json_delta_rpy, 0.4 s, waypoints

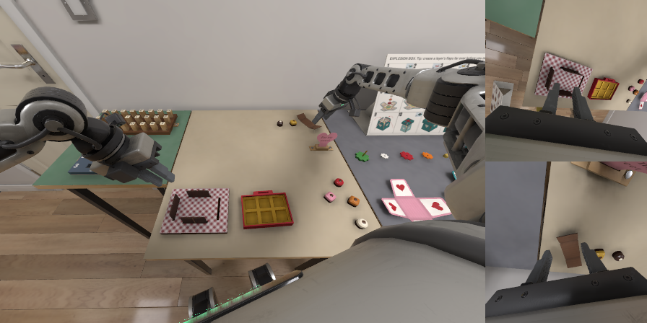R 550 -542 853, 30 5 -95, -17 99 0, 57. L 382 79 941, -1 -35 -94, -21 -92 34, 25. Base. Head -20 50. Camera 112 -26 1267, 60 -22 -77, -34 -94 0

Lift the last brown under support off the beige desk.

{"right": {"position": {"x": 0.1, "y": 0.3, "z": 0.2}}, "left": {"position": {"x": 24.1, "y": -12.2, "z": 95.1}, "rotation": {"roll": -30.5, "pitch": 8.0, "yaw": 7.3}, "grip": 0.26}, "base": {"forward": 0.1, "left": 0.0, "turn_left": 0.0}, "head": {"pan": 0.2, "tilt": 0.0}}
